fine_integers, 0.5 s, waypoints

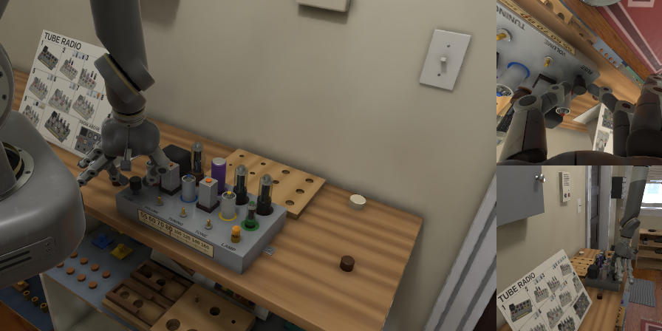R 372 260 92, 11 24 -97, -82 58 5, 29, tips 0 -27 175, 30 118 163, 0 25 178, -30 117 163. Base. Camera 53 -463 610, 57 63 -52, 77 -63 7
37164,25987,9171,-13357,26007,2370,2855,0,-2695,17530,3034,11821,16273,0,2490,17797,-3034,11734,16345,0,0,0

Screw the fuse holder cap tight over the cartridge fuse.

37178,25982,9158,-12828,26251,2340,2104,0,-2699,17630,3034,12462,15681,0,2336,17801,-3034,12465,15680,13,3,-9
